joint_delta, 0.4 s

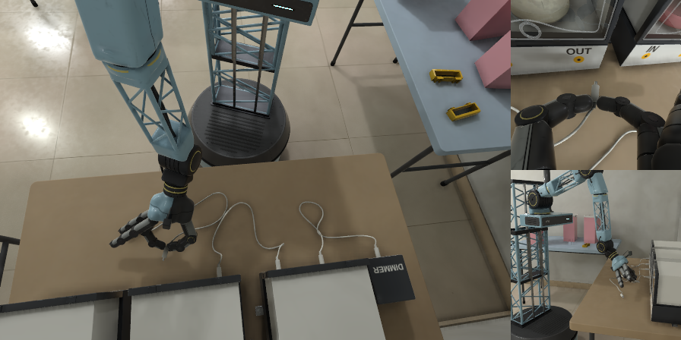R joints 7 64 7 112 4 -44 70, 812 -17 63, 74 -3 -67, 10 -98 15, 5, tips 0 -17 158, 30 126 155, 0 11 160, -30 127 155. Torso joints 639. Camera 859 191 883, -38 -2 -92, -22 97 7

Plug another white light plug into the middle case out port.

R546528521450320543509495t500514492i500500500m500479487r500500499 T502
